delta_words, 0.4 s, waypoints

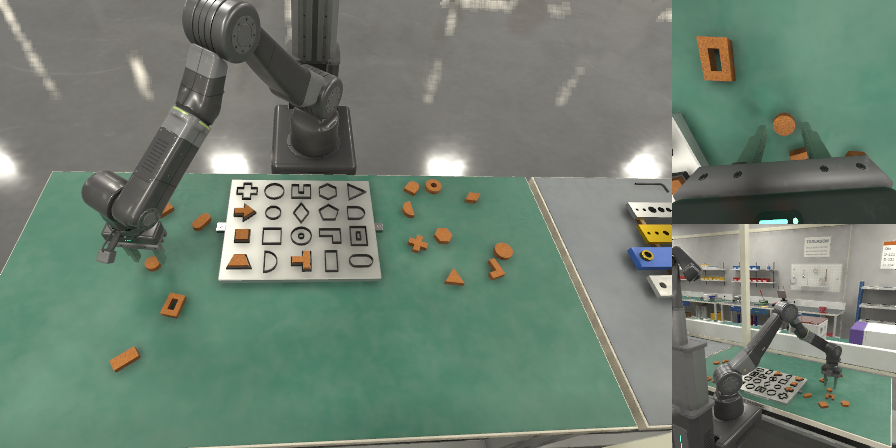R -376 816 480, 0 100 0, -100 0 6, 49. Base. Camera 853, 6 80 59, 100 -7 0

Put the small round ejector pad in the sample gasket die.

R down 17
